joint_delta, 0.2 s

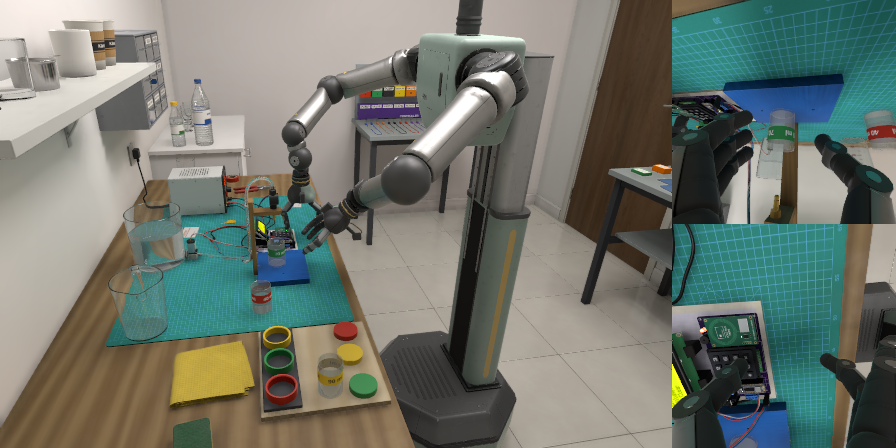R joints 70 35 -99 92 -70 -17 -35, 490 -183 56, 0 0 -100, -100 1 0, 81, tips 0 -50 145, 23 101 131, 0 48 146, -23 102 129. L joints 61 34 -114 115 4 -69 7, 488 37 97, 69 -17 -70, 24 97 -1, 69, tips 0 44 145, 23 -42 146, 0 -43 146, -23 -42 146. Torso joints 812. Base. Camera 613 1211 710, -15 -89 -42, -99 17 1

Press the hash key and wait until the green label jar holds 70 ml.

R500503500502500500499501t500500500i500502498m500500500r500500500 L500500500500500500500501t500500500i500500500m500500500r500500500 B500500500
